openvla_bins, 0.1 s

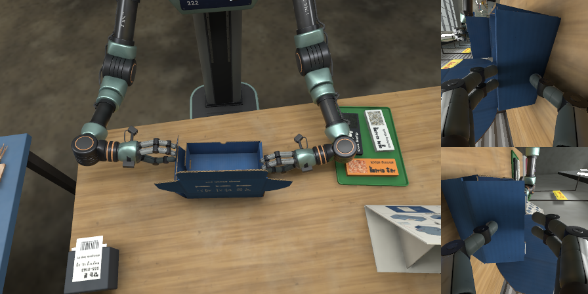R -147 22 862, 98 6 18, 19 -44 -88, 50, tips 0 -34 145, 12 33 147, -12 33 147. L 148 64 924, -94 24 23, 31 39 87, 46, tips 0 31 145, 12 -32 147, -12 -31 147. Base. Camera 922, -5 -44 -90

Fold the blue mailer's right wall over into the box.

132 127 127 128 128 128 99 128 128 128 128 128 128 128 128 128 128 128 128 128 128 128 63 128 128 128 128 128 128 128 128 128 128 128 128
